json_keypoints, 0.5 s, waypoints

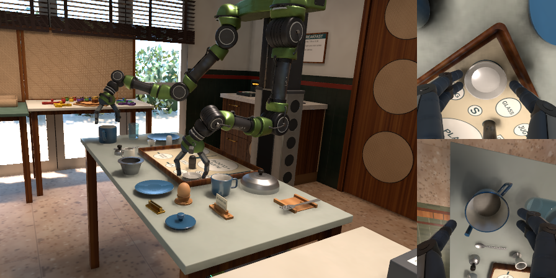R 641 -505 122, 0 0 -100, -96 -27 0, 107, tips 0 -63 146, 12 61 147, -12 61 147. L 492 214 29, 0 0 -100, 80 -60 0, 81, tips 0 50 145, 12 -49 147, -12 -49 147. Base. Camera 1059 1275 448, -50 -84 -23, -86 50 5
{"right": {"points": [641.3, -505.6, 242.1, 702.6, -488.1, 122.2, 580.3, -522.6, 122.0], "thumb": [0.0, -62.8, 145.9], "index": [11.5, 61.3, 146.8], "middle": [-11.5, 61.3, 146.9]}, "left": {"points": [491.8, 213.6, 149.4, 532.0, 183.1, 29.3, 451.2, 244.3, 29.5], "thumb": [0.0, 49.7, 145.4], "index": [11.5, -48.9, 146.5], "middle": [-11.5, -48.8, 146.5]}, "base": [0.0, 0.0, 0.000]}

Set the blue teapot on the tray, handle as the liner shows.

{"right": {"points": [641.7, -508.5, 212.0, 703.4, -491.4, 92.0, 580.2, -524.9, 91.9], "thumb": [0.0, -63.1, 145.9], "index": [11.5, 61.7, 146.8], "middle": [-11.5, 61.7, 146.9]}, "left": {"points": [490.4, 214.7, 185.9, 529.7, 186.5, 65.7, 453.1, 246.7, 66.0], "thumb": [0.0, 45.7, 145.4], "index": [11.5, -44.9, 146.5], "middle": [-11.5, -44.8, 146.5]}, "base": [0.1, 0.1, 0.000]}
